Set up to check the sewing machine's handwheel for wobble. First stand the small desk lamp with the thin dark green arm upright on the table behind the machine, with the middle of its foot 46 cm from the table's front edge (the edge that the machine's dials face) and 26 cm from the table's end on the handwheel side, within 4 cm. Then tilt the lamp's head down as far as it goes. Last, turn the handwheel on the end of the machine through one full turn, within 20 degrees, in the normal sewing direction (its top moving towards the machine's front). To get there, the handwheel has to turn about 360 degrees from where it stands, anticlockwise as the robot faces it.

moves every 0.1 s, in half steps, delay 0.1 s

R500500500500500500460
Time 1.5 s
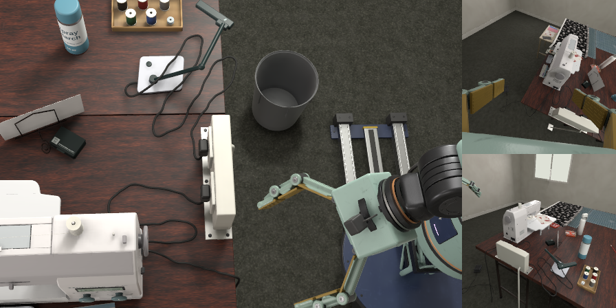C569 R546777308435574482467494594176e675626349

R496506512502502500460
R487516530504504498460
R475530552506506496460
R467542571510506494460
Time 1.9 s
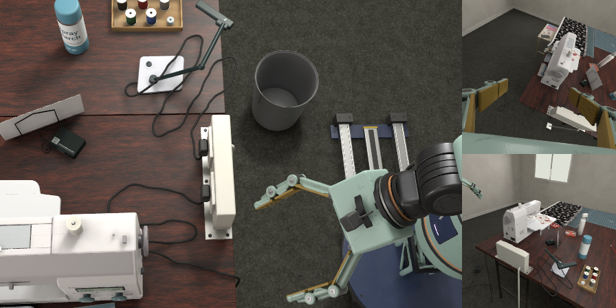C569 R543781315436576486469492595140e671627349

R462552587512508494460
R460556595514510494460
R460558599516510494460
R460558599516508494460
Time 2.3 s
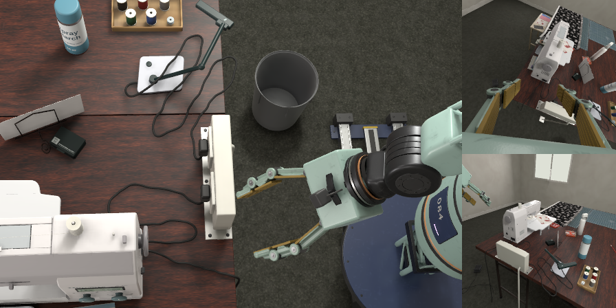C569 R534791333440580495473485595083e658629349

R460558601518508494470
R460558599518508494500
R460558599518508494500
R458556599518506494500
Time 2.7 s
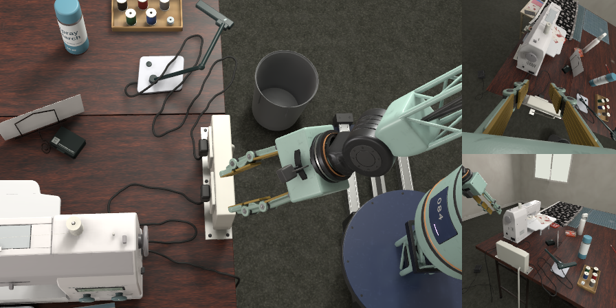C569 R527800350443582504475478594060e642634352

R458554599518504492500
R458552597518504492500
R458550597518506492500
R458548597518504494500
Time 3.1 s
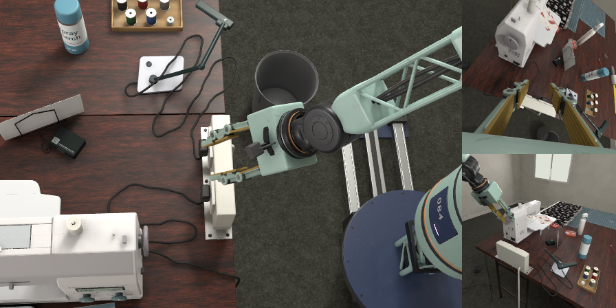C569 R518811370448585514474470592060e626640358

R458548597516504492500
R456546597516502492500
R456546595514502492500
R456546595514502492500
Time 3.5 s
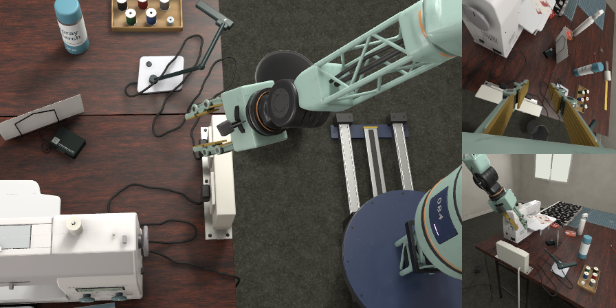C569 R508822392455586522473463589060e611648365

R456544597514504492500
R456544597512502494500
R456542595512502494500
R456542597510502494500
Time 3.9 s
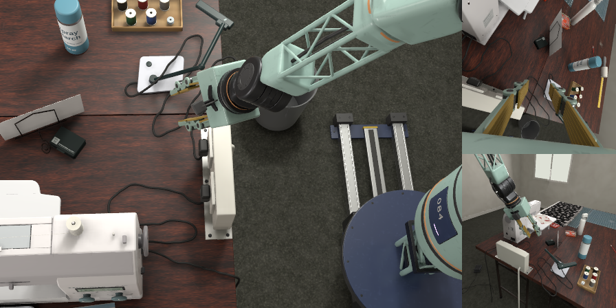C569 R499831412460587529471458586060e598658374

R456540589510502496500
R464536583508502496500
R471524567506502498500
R477518550506502500500
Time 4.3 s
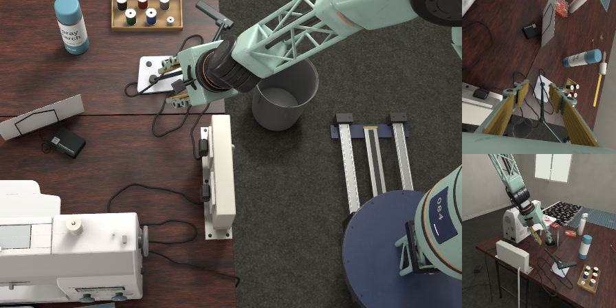C569 R492839427463587532470457585060e589667383

R487510530
R494502512
hold
hold
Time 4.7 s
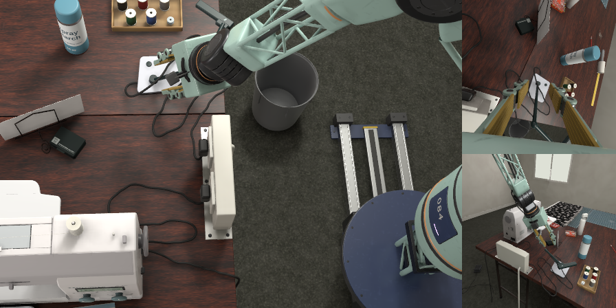C569 R491840430463587533471455584060e587669385

hold
hold
R500516508
R502534518
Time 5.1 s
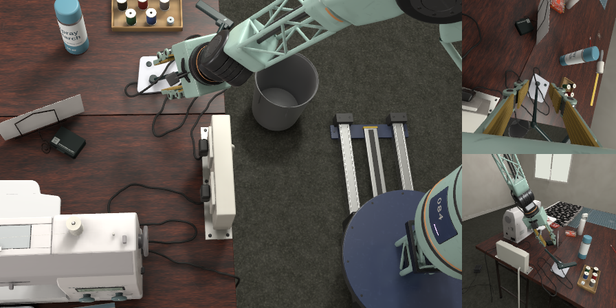C569 R491840430463586534471455584060e587669385

R503554530
R505564534
R507572540
R507576542
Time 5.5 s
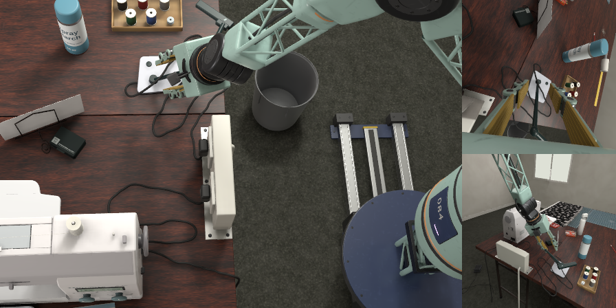C569 R492853437463587534471455584060e580678392

R505566538
R503556532500498500500
R504540522
R502528516
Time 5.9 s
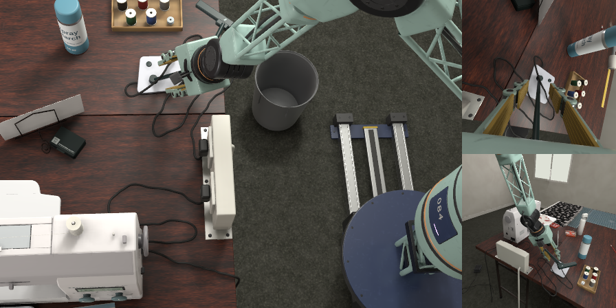C569 R493865444463587533470455584060e575686399

R502514508
hold
R500498500
hold
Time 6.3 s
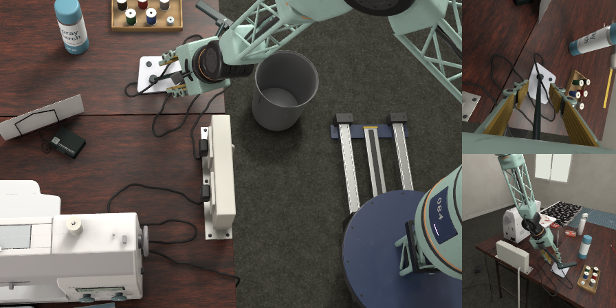C569 R494867445463587533470455584060e574688400

R500500500500500500460
R500500500500500500460
R500500500500500500460
R500500500500500500460
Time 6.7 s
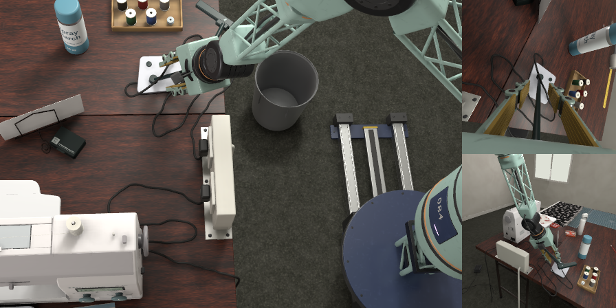C569 R493867445463587533470455584033e574688400

R500500500500500500460
hold
hold
hold
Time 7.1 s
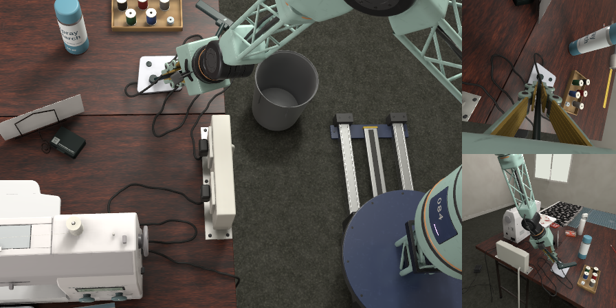C569 R494867445463587533470455584010e574688400

R500500498
R498498492
R494496482
R489496466500498500500
R485496452500494500500
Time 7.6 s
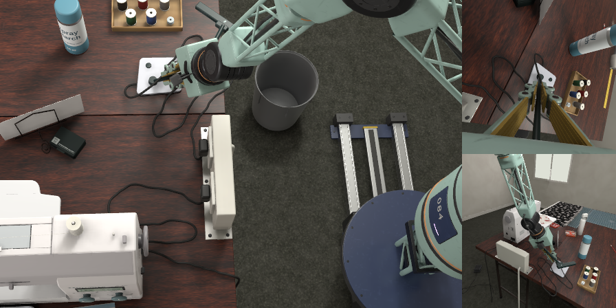C569 R492867440463587533470455584010e573688397

R483496438500492500500
R481496430500492500500
R479496424500492500500
R477496424500492500500
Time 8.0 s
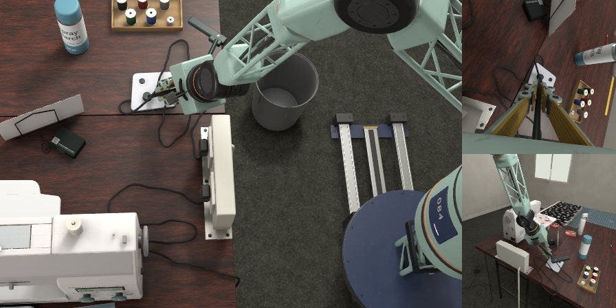C569 R489867426461587531465455582010e571687389

R477496424500492502500
R477496424498492502500
R479496424498490500500
R477496422498490500500
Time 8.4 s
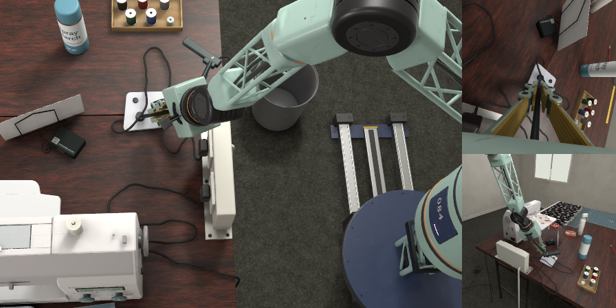C569 R484867411459586530461454580010e569687379

R477496424498490500500
R479496426498492500500
R479496426498492500500
R479496426498492500500
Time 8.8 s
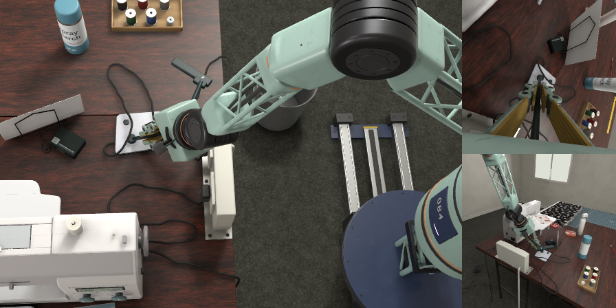C569 R480867398458586528458454578010e567688369

R481496436498492500500
R485498448498492500500
R489498462
R492500476
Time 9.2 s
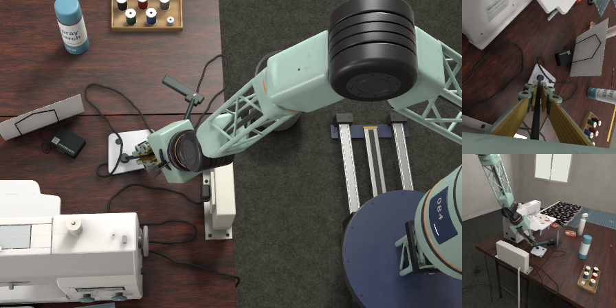C569 R477867386457586527455454577010e566688362

R496500488
hold
hold
R500500498498498500540
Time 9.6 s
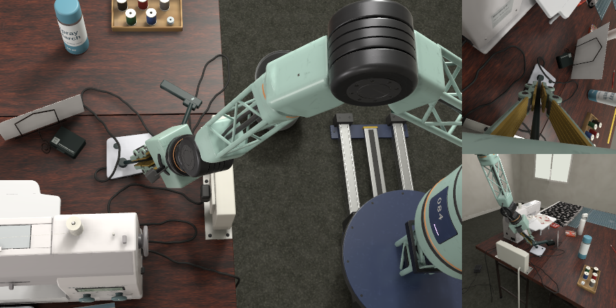C569 R477867385457586527455454577010e566689361

R500500498498498500540
R500500498498498498540
R500500502498500498538
hold
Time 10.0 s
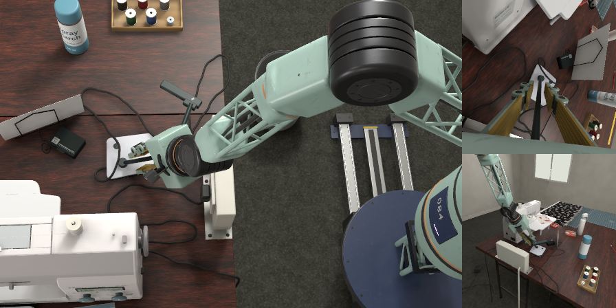C569 R477867385457587526455455577052e566688361

hold
R500496498500498502500
R494480490500496502500
R490460482502492504500
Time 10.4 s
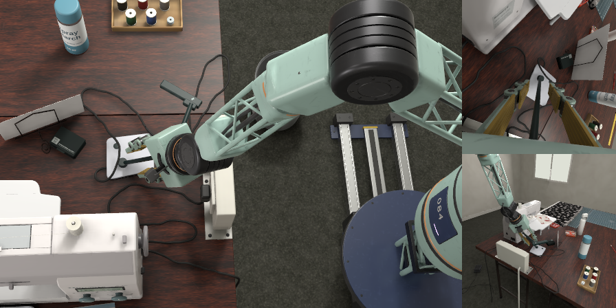C569 R476866384456586525454454576056e567687361

R484448476508482502500
R486446476514474500500
R482446478518468498500
R486446478518466498500
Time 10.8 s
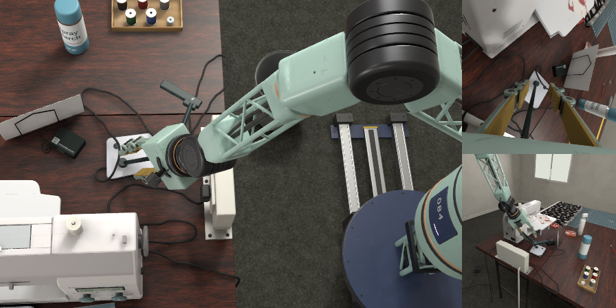C569 R473855379451584525442448563056e572681358

R486446480518464498500
R488446484520466498500
R492446490520466498500
R494446494522466498500
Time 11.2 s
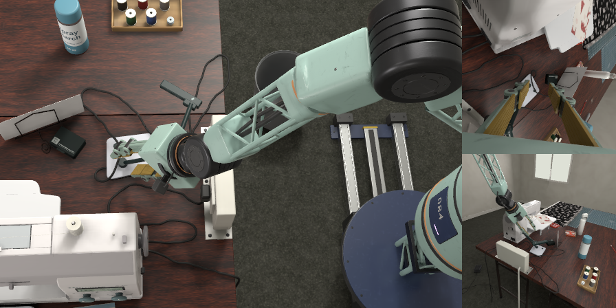C569 R471844376447581523429442539056e578674356

R500446504522468498500
R502448508522468496500
R508452518524470496500
R512454524524470496500
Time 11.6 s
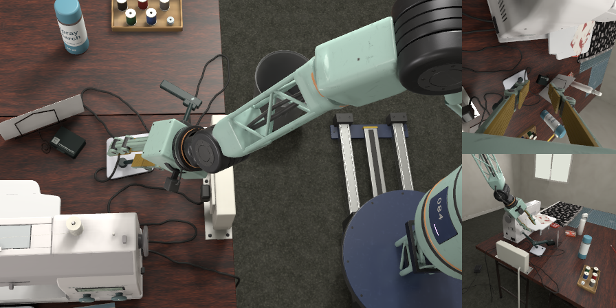C569 R472833378443578524422439511056e585668357

R517462530524470494500
R519466536526470493500
R523472540526472491500
R527478543526472491500
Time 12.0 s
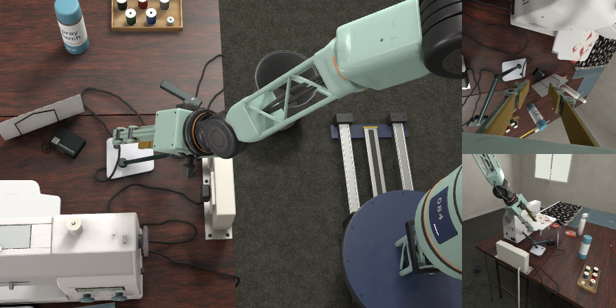C569 R476825386441577525419445480056e591662361

R529482543526472491500
R533484541526472489500
R535490541526474489500
R537492541526474489500
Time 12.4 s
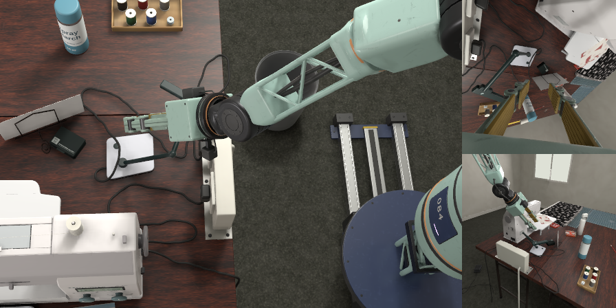C569 R482822393441576527422455456056e596659365

R539496543524474486500
R541498543524474484500
R545500541524472484500
R547504541524474484500
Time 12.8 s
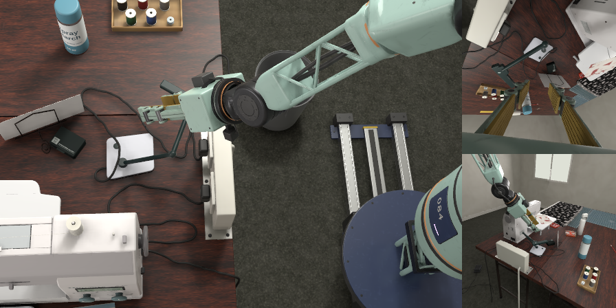C569 R490821401442577528430471435056e600656369

R549508543524474484500
R551512541524474484500
R551510541520476484500
R547510537518480484500
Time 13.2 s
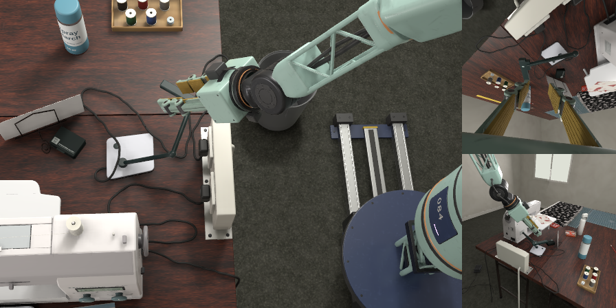C569 R502823411445578530444492418056e604654374

R537508531514486488500
R528508523510490490500
R516504512
hold
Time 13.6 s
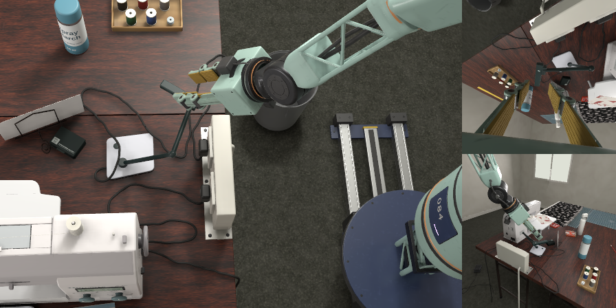C569 R507824415446579531450499414056e606653377

hold
R500500500
R500502502
R490516508
